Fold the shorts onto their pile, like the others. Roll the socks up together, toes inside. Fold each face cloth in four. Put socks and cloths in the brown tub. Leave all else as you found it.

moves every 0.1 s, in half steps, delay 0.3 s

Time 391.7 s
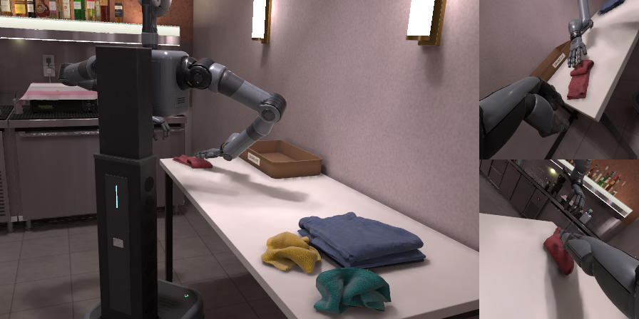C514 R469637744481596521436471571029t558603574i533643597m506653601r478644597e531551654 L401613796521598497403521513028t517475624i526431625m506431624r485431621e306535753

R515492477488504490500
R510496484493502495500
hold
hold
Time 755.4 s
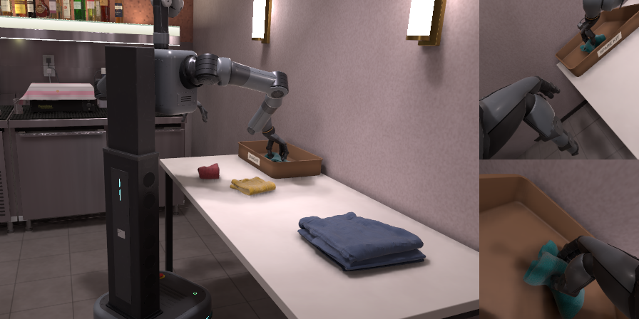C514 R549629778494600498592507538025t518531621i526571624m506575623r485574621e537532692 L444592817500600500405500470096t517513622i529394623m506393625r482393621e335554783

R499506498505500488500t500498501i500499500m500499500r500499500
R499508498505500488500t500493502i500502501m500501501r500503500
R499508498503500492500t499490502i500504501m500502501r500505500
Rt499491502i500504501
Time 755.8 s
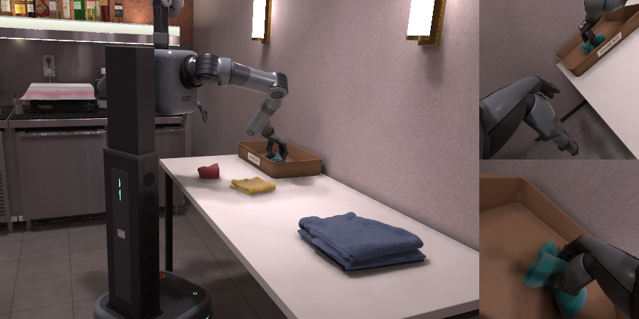C514 R550630778499600499593501538022t517532622i525568624m506571624r486568621e537533692 L443592817500600500405500470096t517513622i529394623m506393625r482393621e335554783

R500504500t500492500i500504500m500502500
Rt500494500i500504500
hold
hold
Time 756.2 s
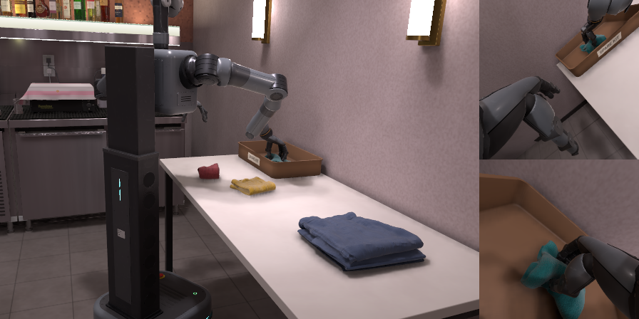C514 R550630778504600501593496538033t516522624i526571625m506572624r485573621e537535692 L443592817500600500405500470096t517513622i529394623m506393625r482393621e335554783

Rm500501501
Rt501504500i500499500m500500501r500495500
R500504500t501510499i500495500m500498500
R500506500t501516498i499492499m500496499
Rr500497500
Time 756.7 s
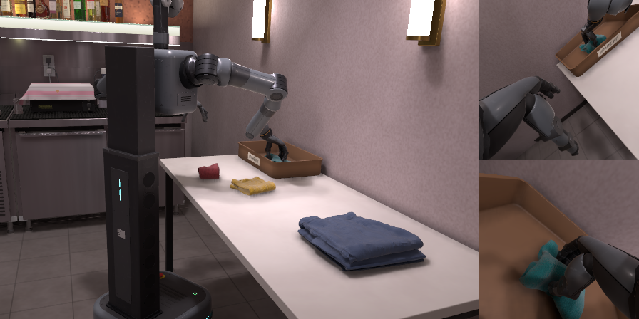C514 R549630778504600501593496538039t517518623i526574624m506573624r485573621e537535692 L443592817500600500405500470096t517513622i529394623m506393625r482393621e335554783

Rt500507499m500497500r500497500
R498506501t500502500i500497500r500496500
Rt500499500i500498500
R497506499m500498500
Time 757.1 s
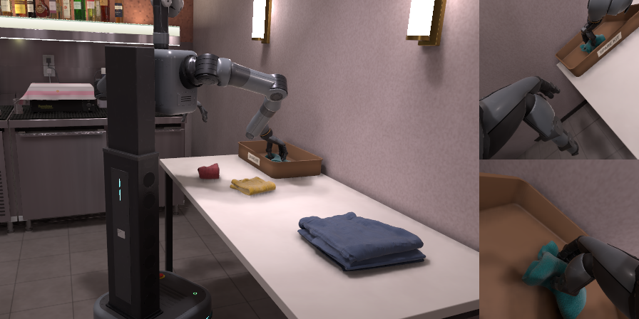C514 R550631778504600501593496538024t517529622i526569624m506571624r486568621e537535692 L444592817500600500405500470096t517513622i529394623m506393625r482393621e335554783

Rt500499500r500498500
hold
Rt500499500i500499500
hold
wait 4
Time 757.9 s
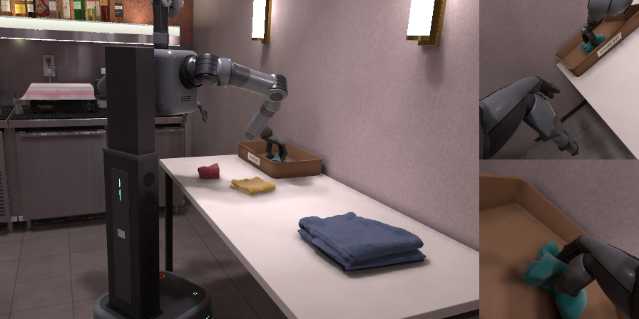C514 R550631778504600501593496538027t517525624i526569625m506569624r486564621e537535692 L443592817500600500405500470096t517513622i529394623m506393625r482393621e335554783

Rt500500501
hold
hold
Rr500499500
Rr500498500
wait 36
Rt500499500i500501500m500501501r500502500
Rt500496500i500503500m500504500r499507500
Rt500493500i501506500m500506500r499509499
Rm500506500r499510499
Rt500494500i501505501m500505501r499509500
R502506499i500504501r499507500
Rt501496500m500503501r500505500
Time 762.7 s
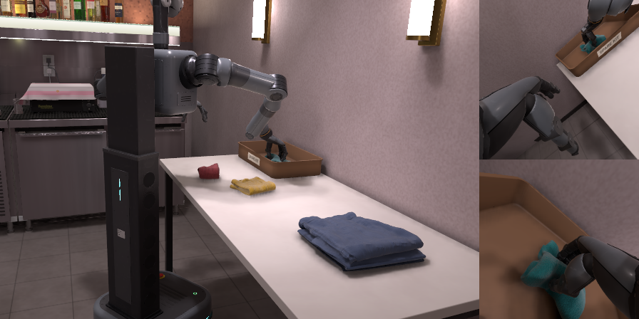C514 R549631778504600501593496538032t517523624i526571624m506571624r486568621e537535692 L443592817500600500405500470096t517513622i529394623m506393625r482393621e335554783

Rt501496500i500504500r500504500
Rt501495500i501506500m500505501r500505500
Rm500505500
Rt500496500i500505500
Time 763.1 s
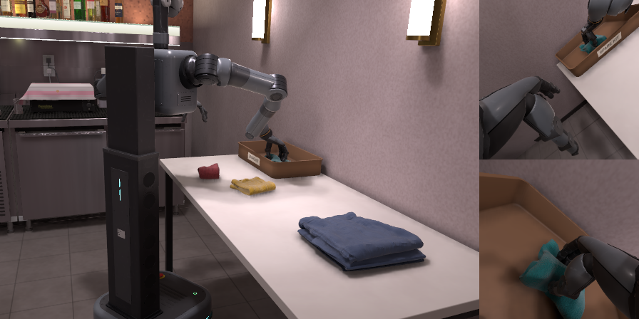C514 R549631778504600501593496538041t517518624i526575625m506576625r485578621e537535692 L443592817500600500405500470096t517513622i529394623m506393625r482393621e335554783

Rt500495500i501506500m500505500r500503500
R500508500i501506499m500505500
Rt499494499i501506499m500506500r500503500
Ri501506499
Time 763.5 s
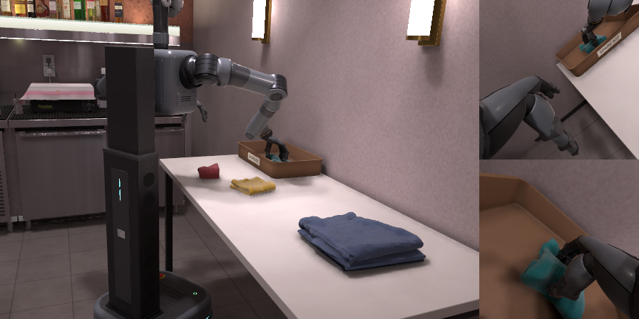C514 R549631778504600501593496538048t517515624i526579625m506579624r484581621e537535692 L443592817500600500405500470096t517513622i529394623m506393625r482393621e335554783

Rt499494500i501506500m500506501r500504500
Rt500495500m500505501
Rt500495501i500505501m500506501r500504501
Rt500496500i500505500m500505500r500503501
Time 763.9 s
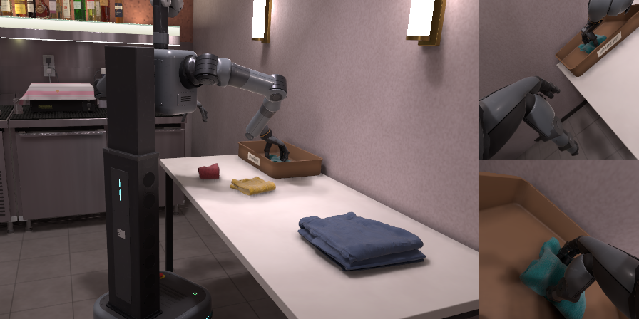C514 R549631778504600501593496538059t517509623i527585624m506584624r484584621e536536692 L443592817500600500405500470096t517513622i529394623m506393625r482393621e335554783

R502506499t500499500
Rt500502500i500501500
Rt501510500i500494500m500497500r501494500
R502506499t501518500i499489501m500494500r501493500
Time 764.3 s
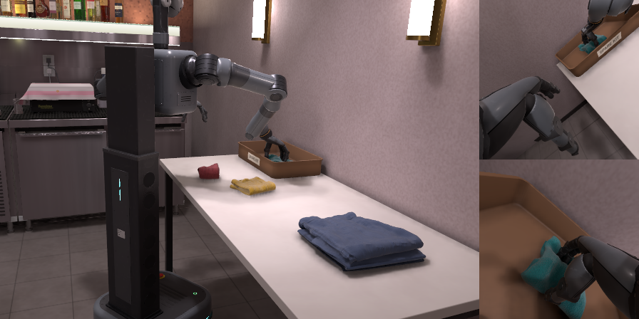C514 R549631778504600501593496538068t516504623i527588624m506588624r484588621e536536692 L443592817500600500405500470096t517513622i529394623m506393625r482393621e335554783

Rt501521499i499487500m500493500
Rt501513499m500493500r501493499
Rt500505499i499492499m500494500r501492499
Rm500494500r501491500
Rt499498500r501492500
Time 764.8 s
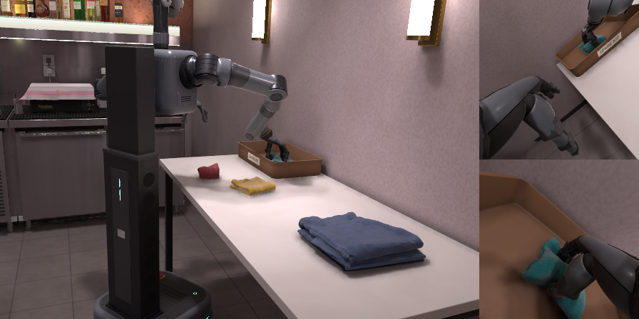C514 R550631778504600502593495538048t517519623i527582625m506584624r484584622e536536692 L443592817500600500405500470096t517513622i529394623m506393625r482393621e335554783

Rt500498501
Rt500497501r500496500
Ri500498501m500499501r500497500
Rr500497500
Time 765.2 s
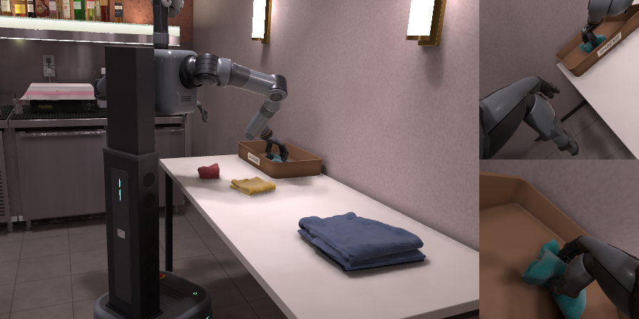C514 R550631778504600502593495538038t517523623i526577624m506577624r485575621e536536692 L443592817500600500405500470096t517513622i529394623m506393625r482393621e335554783

hold
Ri500498500m500499500r500497500
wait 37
Rt500498500i500501500m500501501r500500499
Rt499492500i501506500m500507501r499508500
Rt499487500i501511500m500512501r499515500
Rt500487500i501512500m500513500r499516500
Rt500491500i501511500m500511500r499513499
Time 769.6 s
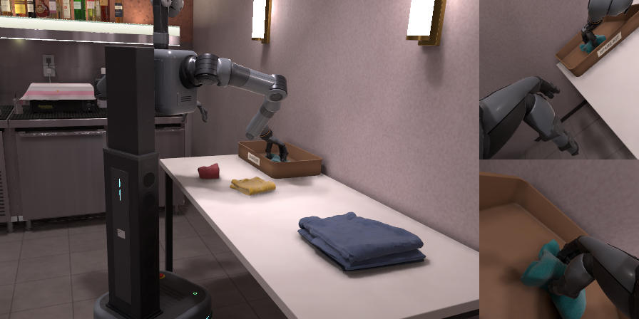C514 R550631778504600502593495538039t517520623i526575625m506575624r485571622e537536692 L443592817500600500405500470096t517513622i529394623m506393625r482393621e335554783

Ri501508500m500508500r499509499
Rm500506500r499506499
hold
Rt500498500i500504499m500505500r500504500
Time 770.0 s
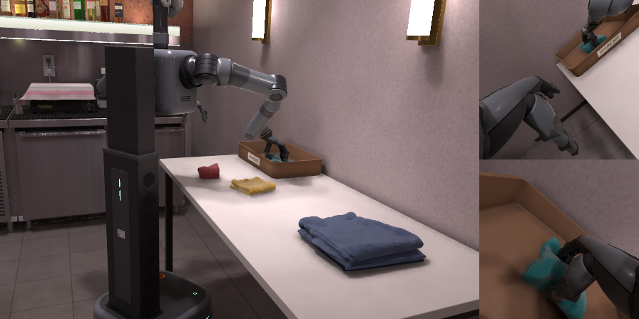C514 R549631778504600501592496538061t517508624i527585625m506585624r484585621e536536692 L443592817500600500405500470096t517513622i529394623m506393625r482393621e335554783

Rm500503501
Rt500497500i501506499m500505501r500504500
Rt500499500i500503500m500503501r500501500
R502506499t500496500i501506500m500505500r500504500
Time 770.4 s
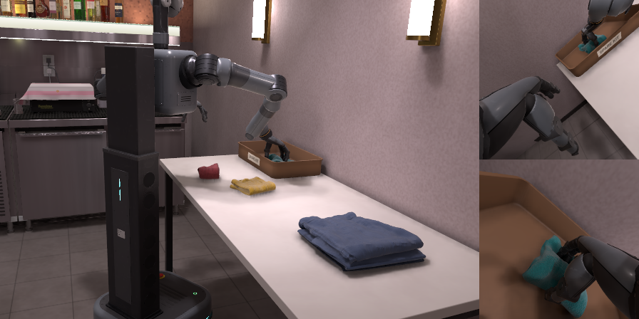C514 R549631778504600502592495538070t517505624i528591625m506591624r483592620e536536692 L443592817500600500405500470096t517513622i529394623m506393625r482393621e335554783

Ri500504500
Rm500504500
hold
Rt500498500i500502500m500503501r500501501
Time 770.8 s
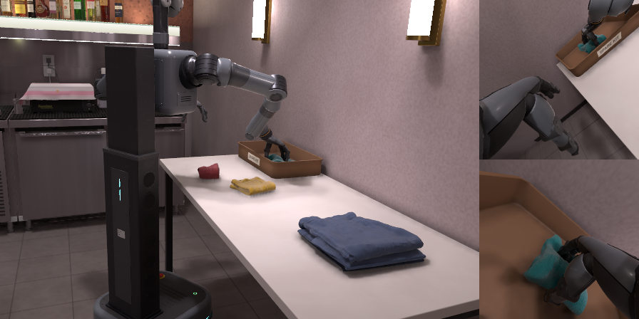C514 R549631778504600502592495538078t516501624i528596624m506596624r483596620e536536692 L443592817500600500405500470096t517513622i529394623m506393625r482393621e335554783

Ri500501500m500502501
Rt501497500i500502500m500503500r500501501
Rm500502500
hold
Rm500501500r500499500
Ri500499500m500500501
Ri500499501r500499499
Ri500498501m500499500r500499499
Rr500499499
Rr500498500
R500508500i500498500m500499500
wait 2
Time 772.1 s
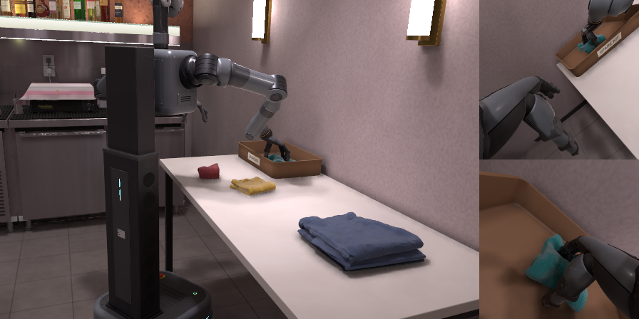C514 R549631778505600502592495538086t517496623i528598625m506599625r483598621e536536692 L443592817500600500405500470096t517513622i529394623m506393625r482393621e335554783

R499506498m500499501
hold
hold
Ri500498500m500499500
Rr500499501
hold
Rm500499500
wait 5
Ri500498501
Rr500500499
Rm500498501
hold
Ri500498500
hold
hold
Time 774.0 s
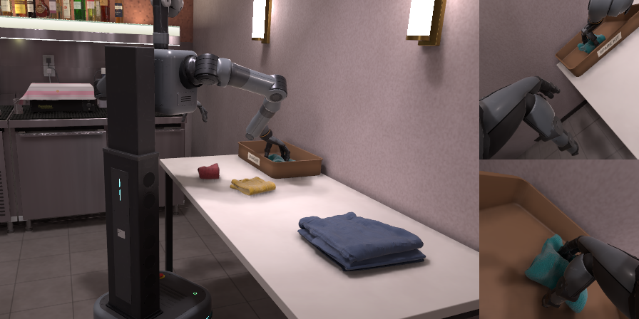C514 R550631779505600502592495538085t517496623i528597625m506597625r483597620e536536692 L443592817500600500405500470096t517513622i529394623m506393625r482393621e335554783

hold
Rr500500501
hold
Rm500499500
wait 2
R500494500
R499488498
R499480498
R499472498
R498464496499494503500i500501500
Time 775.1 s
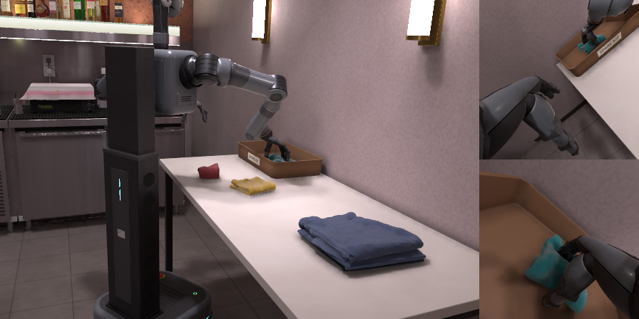C514 R550631779505600502592495538085t517496623i528596625m506597625r483597621e537535692 L443592817500600500405500470096t517513622i529394623m506393625r482393621e335554783

R498458492498490505500m500501500
R499450485498488505500
R498444479500488504500e514454462
R495438473499488503500e512448462
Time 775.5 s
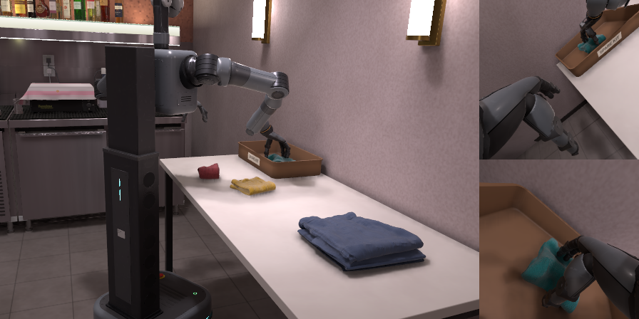C514 R549625778503600501592497539084t517496623i528595625m506596625r483597621e538532690 L444592817500600500405500470096t517513622i529394623m506393625r482393621e335554783

R495438471497488504500
R497460481
R499486494
hold
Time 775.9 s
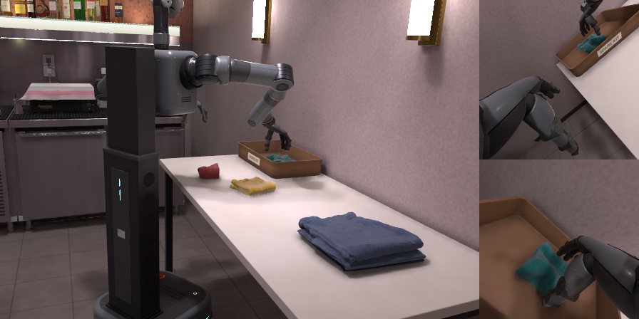C514 R549615774500600501589499546084t517496623i528596625m506597625r483597621e541523682 L444592817500600500405500470096t517513622i529394623m506393625r482393621e335554783

hold
hold
hold
hold
